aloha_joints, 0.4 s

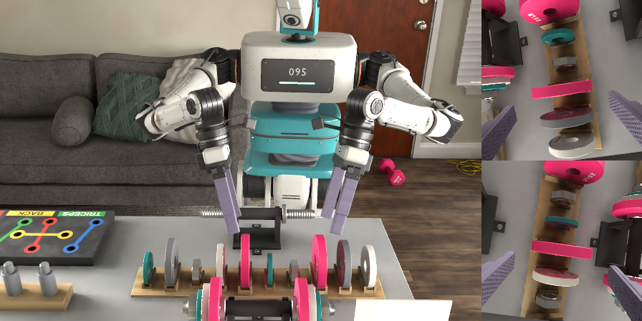R joints 72 27 -50 80 -113 94 -55, 613 -132 153, 29 26 -92, 95 7 31, 128. L joints 78 24 -61 84 -112 90 -36, 598 79 153, 32 -22 -92, -95 -6 -31, 128. Torso joints 312. Base. Camera 1555 -27 752, -90 -8 -43, -9 100 0
[1.355, 0.422, -1.066, 1.466, -1.956, 1.575, -0.626, 1.00, 1.263, 0.466, -0.875, 1.391, -1.974, 1.639, -0.955, 1.00, 0.312, 0.000, 0.000, 0.000]

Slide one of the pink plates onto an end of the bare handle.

[1.270, 0.354, -1.133, 1.333, -2.039, 1.427, -0.668, 1.00, 1.185, 0.401, -0.940, 1.272, -2.044, 1.484, -1.005, 1.00, 0.312, 0.000, 0.000, 0.000]
